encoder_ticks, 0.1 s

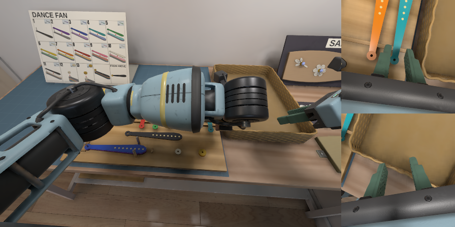R joints 7 115 20 125 -81 41 12, 489 -310 121, 42 29 -86, 56 -83 -1, 39. L joints 112 -6 -83 90 -131 99 89, 511 -117 71, 50 0 -86, -1 -100 0, 24. Torso joints 334. Base. Camera 215 4 431, 65 4 -76, 6 -100 0
2124,3359,2278,3474,1125,2516,2185,39,3318,1984,1109,3074,557,3179,3061,24,334,0,0,2048

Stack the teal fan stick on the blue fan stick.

2124,3358,2278,3474,1125,2516,2185,40,3299,1986,1090,3070,539,3159,3066,24,334,0,0,2048
